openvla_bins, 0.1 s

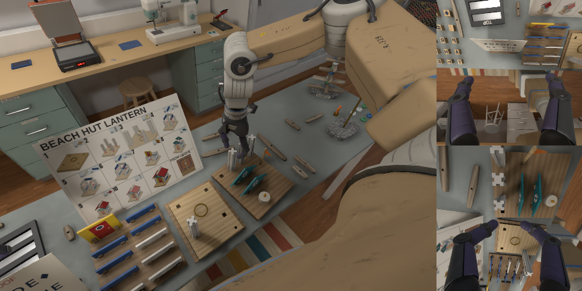R 47 13 668, 0 67 74, 65 56 -51, 39, tips 0 -28 146, 0 28 146. L -379 188 276, -1 66 75, 79 -46 41, 126, tips 0 75 146, 0 -74 147. Base. Head -38 48. Camera 676, 0 -67 -75

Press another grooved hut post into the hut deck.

129 126 138 128 128 128 79 128 128 128 128 128 128 128 128 128 128 128 128 255 128 128 128 128 128 128 128 128 128 128 128
